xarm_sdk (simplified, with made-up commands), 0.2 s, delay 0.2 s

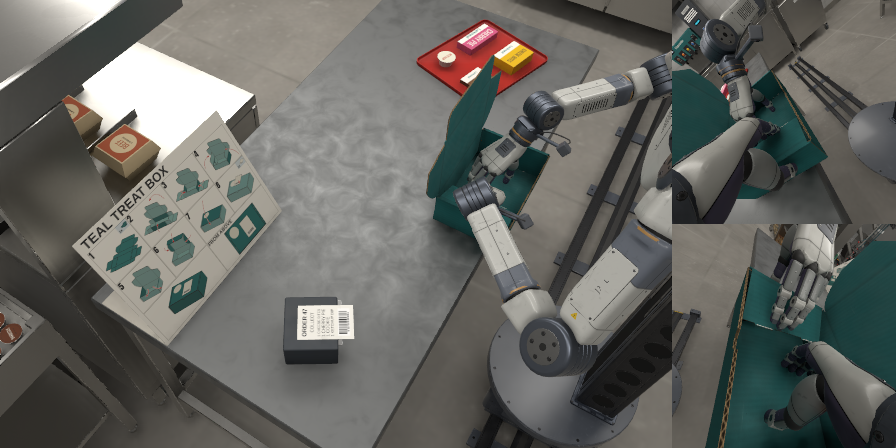R 391 -46 857, 1 0 -100, 46 89 1, 68, tips 15 5 124, 21 88 125, 4 88 125, -12 88 122, -27 91 109. L 357 109 904, -1 0 -100, -1 100 0, 65, tips 19 -36 124, 18 -113 121, 4 -118 124, -14 -117 118, -28 -103 103. Base. Camera 229 964 2010, 31 -50 -81, -85 -53 0
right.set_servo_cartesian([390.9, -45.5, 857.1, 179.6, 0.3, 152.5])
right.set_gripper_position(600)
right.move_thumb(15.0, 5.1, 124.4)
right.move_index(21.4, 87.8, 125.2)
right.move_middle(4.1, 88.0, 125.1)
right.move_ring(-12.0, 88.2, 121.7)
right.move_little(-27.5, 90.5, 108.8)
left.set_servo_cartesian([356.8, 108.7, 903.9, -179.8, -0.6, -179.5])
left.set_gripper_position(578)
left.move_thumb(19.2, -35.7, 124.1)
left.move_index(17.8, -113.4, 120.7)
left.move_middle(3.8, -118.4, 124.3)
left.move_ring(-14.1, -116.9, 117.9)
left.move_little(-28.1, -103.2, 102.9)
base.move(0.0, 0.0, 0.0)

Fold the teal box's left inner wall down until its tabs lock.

right.set_servo_cartesian([388.6, -48.4, 848.0, 179.9, 0.0, 152.7])
right.set_gripper_position(585)
right.move_thumb(14.3, 5.5, 123.8)
right.move_index(21.4, 87.9, 125.2)
right.move_middle(4.9, 86.6, 126.2)
right.move_ring(-12.0, 87.6, 121.6)
right.move_little(-27.5, 90.6, 109.0)
left.set_servo_cartesian([357.1, 106.1, 903.9, -179.9, -0.7, -179.3])
left.set_gripper_position(411)
left.move_thumb(19.2, -36.7, 125.1)
left.move_index(23.6, -99.2, 125.8)
left.move_middle(3.7, -99.1, 128.0)
left.move_ring(-12.9, -95.0, 124.1)
left.move_little(-28.1, -97.1, 105.9)
base.move(0.0, -0.1, 0.0)
